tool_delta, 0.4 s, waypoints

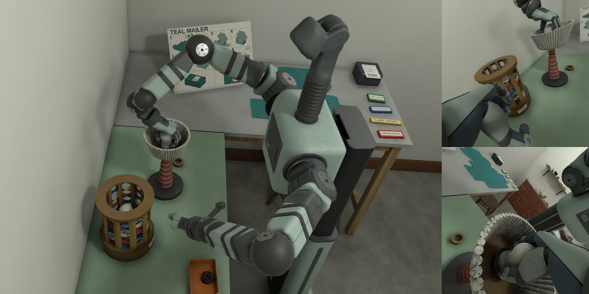R -68 1122 1133, -1 100 -1, 100 1 4, 31, tips 12 18 104, 17 62 105, 3 62 105, -10 56 102. L 21 1158 813, 16 89 42, 94 0 -35, 31, tips 13 -10 91, 13 -70 91, 5 -36 62, -8 -34 55. Base. Camera 1368, 8 70 71, 99 -11 0

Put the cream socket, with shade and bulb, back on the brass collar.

R499499496500500469503t500498500i500501500m500501500r500502500 L500500500500500500501t500501500i500500500m500500500r500500499 B500500500
